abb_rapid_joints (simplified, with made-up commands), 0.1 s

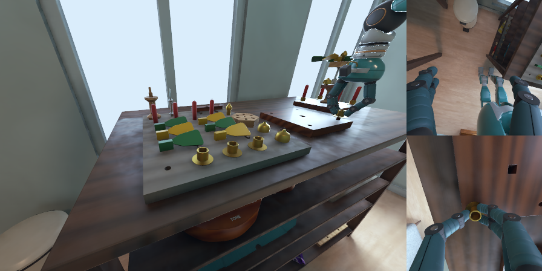R joints 105 129 -111 92 109 -66 -9, 270 -671 57, 1 0 -100, 97 -23 1, 12, tips 0 -15 145, 12 13 147, -12 14 146. L joints 114 74 -53 98 -72 115 -33, 472 243 299, 0 0 -100, 0 -100 0, 126, tips 0 75 145, 12 -74 147, -12 -74 147. Torso joints 408. Base. Head -35 25. Camera 175 -53 170, 74 -52 -42, -57 -82 0
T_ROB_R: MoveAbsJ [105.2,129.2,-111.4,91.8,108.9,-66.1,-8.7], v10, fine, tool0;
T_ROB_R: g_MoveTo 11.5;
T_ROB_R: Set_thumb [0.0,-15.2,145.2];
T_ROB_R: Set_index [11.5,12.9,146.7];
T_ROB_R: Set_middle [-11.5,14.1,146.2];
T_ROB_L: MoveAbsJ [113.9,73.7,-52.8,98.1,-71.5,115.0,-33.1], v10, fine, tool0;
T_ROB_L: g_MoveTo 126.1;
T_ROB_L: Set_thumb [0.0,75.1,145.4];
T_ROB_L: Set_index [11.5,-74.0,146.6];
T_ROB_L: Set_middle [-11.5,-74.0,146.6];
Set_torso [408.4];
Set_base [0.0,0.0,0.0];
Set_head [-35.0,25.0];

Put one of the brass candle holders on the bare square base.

T_ROB_R: MoveAbsJ [105.1,129.1,-111.8,91.9,109.0,-65.5,-8.7], v40, fine, tool0;
T_ROB_R: g_MoveTo 0.0;
T_ROB_R: Set_thumb [0.0,-2.5,140.1];
T_ROB_R: Set_index [11.5,3.0,143.2];
T_ROB_R: Set_middle [-11.5,5.5,143.2];
Set_base [-0.1,-0.1,0.0];
Set_head [-34.9,25.0];
